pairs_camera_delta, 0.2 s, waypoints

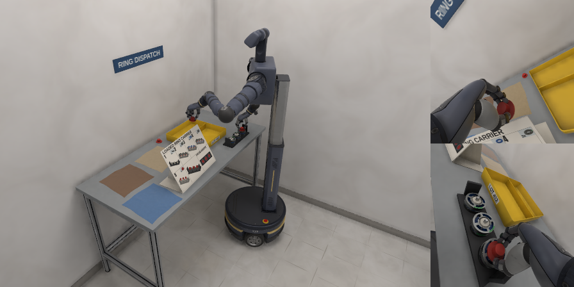R 223 -133 2520, 0 86 51, -99 6 -10, 31, tips 15 24 125, 25 72 126, 7 68 125, -10 42 57, -22 41 52. L -154 -180 2094, -13 82 55, 93 30 -23, 20, tips 15 -28 124, 24 -61 125, 6 -65 126, -10 -43 56, -22 -42 51. Base. Camera 1246, 0 -86 -51

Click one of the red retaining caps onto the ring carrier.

R: position x=-8 y=-29 z=-12 rotation rx=+0.2 ry=-0.2 rz=+0.2 grip=-5 thumb thumb_x=+0 thumb_y=+5 thumb_z=-1 index index_x=-1 index_y=-4 index_z=-1 middle middle_x=+0 middle_y=-1 middle_z=+0 ring ring_x=+0 ring_y=-1 ring_z=+8 little little_x=+1 little_y=-3 little_z=+7 | L: position x=-1 y=+1 z=+0 rotation rx=+0.1 ry=+0.0 rz=+0.1 grip=-15 thumb thumb_x=+1 thumb_y=-12 thumb_z=-3 index index_x=-1 index_y=+6 index_z=-1 middle middle_x=+0 middle_y=+6 middle_z=-2 ring ring_x=+0 ring_y=+1 ring_z=+0 little little_x=+0 little_y=+0 little_z=+0 | base forward=+0 left=+0 turn_left=+0.0
